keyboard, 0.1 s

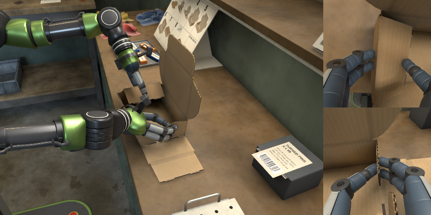R 22 510 587, 86 45 24, 28 -2 -96, 0, tips 0 -5 144, 12 9 147, -12 9 146. L -70 496 770, 30 95 2, 33 -9 -94, 45, tips 0 50 143, 12 -11 146, -12 -11 147. Base. Camera 554, 0 60 80, 100 0 0

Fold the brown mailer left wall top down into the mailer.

R> thumb 0 -1 1 middle 0 1 1 L> r5 w1 k2 e1 l1 x15
